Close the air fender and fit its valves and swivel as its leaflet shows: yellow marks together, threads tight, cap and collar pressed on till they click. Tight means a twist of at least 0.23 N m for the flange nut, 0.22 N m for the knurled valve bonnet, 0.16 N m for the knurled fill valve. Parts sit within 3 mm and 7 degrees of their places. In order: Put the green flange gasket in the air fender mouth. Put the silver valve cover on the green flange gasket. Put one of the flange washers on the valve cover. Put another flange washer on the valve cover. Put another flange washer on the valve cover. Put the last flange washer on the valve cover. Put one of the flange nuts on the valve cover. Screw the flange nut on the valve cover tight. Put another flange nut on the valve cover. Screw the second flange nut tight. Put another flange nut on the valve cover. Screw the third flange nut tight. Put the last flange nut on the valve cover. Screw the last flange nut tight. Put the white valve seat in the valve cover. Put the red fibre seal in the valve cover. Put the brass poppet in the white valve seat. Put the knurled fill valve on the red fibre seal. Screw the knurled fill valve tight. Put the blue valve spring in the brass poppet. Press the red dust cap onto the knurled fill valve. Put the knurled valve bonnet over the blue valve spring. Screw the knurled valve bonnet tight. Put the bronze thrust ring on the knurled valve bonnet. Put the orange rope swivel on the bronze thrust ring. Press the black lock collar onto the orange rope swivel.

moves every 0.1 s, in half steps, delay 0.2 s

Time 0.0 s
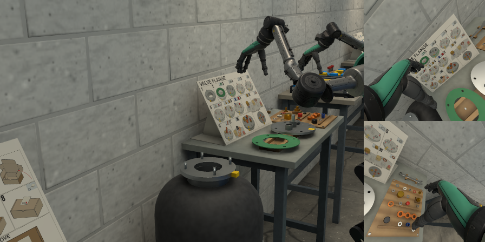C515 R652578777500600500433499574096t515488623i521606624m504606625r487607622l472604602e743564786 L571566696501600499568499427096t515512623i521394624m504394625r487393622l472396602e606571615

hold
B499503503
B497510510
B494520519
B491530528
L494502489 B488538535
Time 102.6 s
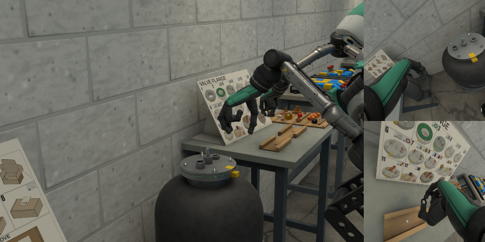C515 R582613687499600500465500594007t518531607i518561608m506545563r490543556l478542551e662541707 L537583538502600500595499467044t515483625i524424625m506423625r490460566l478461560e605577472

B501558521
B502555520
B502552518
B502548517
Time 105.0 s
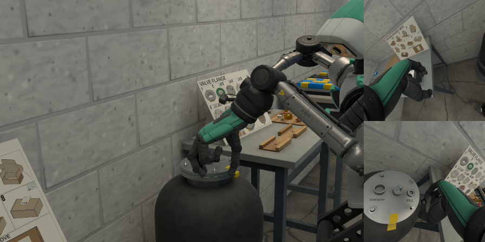C515 R539614618499600499451500587007t518531607i519560608m506545563r490543556l478542551e614541650 L517583464501600501598499483044t515483625i524424625m506423625r490460566l478461560e595577409

R503552496500498500500
R502532498
R500516500
R500510500
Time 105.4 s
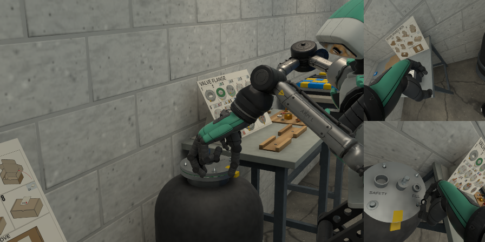C515 R539627617500600499449500586007t518531607i519560608m506545563r490543556l478542551e610546650 L517583463501600501598499483044t515483625i524424625m506423625r490460566l478461560e595577409

R500504500
hold
hold
R500500500
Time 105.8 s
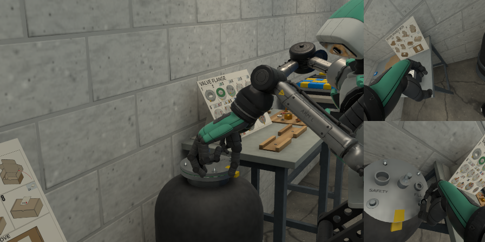C515 R539629617499600499449500586007t518531607i519560608m506545563r490543556l478542551e610547650 L517583463501600501598499483044t515483625i524424625m506423625r490460566l478461560e595577409

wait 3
R502506498
R502512498502500498500
R500514498e494520501
R500512500e499522504
hold
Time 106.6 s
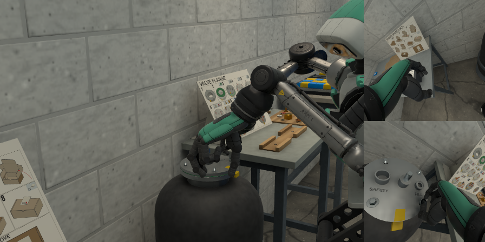C515 R539631617500600500449500586007t518531607i519560608m506545563r490543556l478542551e609548649 L517583463501600501598499483044t515483625i524424625m506423625r490460566l478461560e595577409

Rt499505497i500495499
hold
hold
R502508500
